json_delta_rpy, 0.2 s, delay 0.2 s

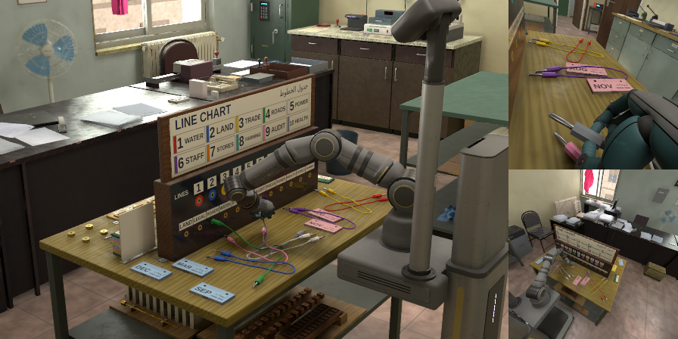R 546 49 59, 40 -33 -86, -64 -77 0, 2, tips 14 29 89, 15 49 91, 6 37 53. Base. Camera -736 1706 942, 59 -74 -32, -79 -62 -1

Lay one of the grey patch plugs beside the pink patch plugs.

{"arm": {"position": {"x": 5.9, "y": 12.6, "z": -13.7}, "rotation": {"roll": 0.9, "pitch": 1.5, "yaw": 6.6}, "grip": 0.00}}
